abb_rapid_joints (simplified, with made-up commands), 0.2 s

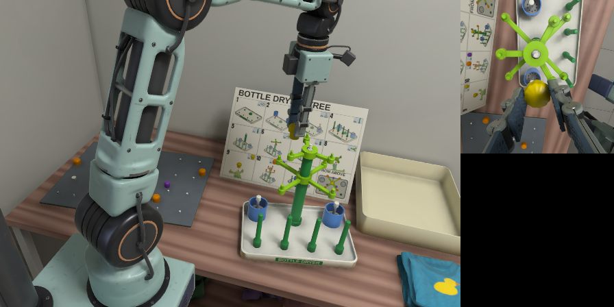R joints 28 13 -4 89 1 78 -149, 425 -240 336, -1 1 -100, -89 -46 0, 32. Torso joints 340. Base. Camera -325 -262 747, 80 19 -57, 27 -96 5
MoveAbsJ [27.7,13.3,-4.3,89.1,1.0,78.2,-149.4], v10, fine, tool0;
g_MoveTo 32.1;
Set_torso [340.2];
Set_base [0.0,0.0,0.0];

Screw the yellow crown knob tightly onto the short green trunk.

MoveAbsJ [29.3,14.7,-4.2,87.3,0.6,78.4,-156.3], v100, fine, tool0;
g_MoveTo 0.0;
Set_base [-0.1,-0.2,0.0];
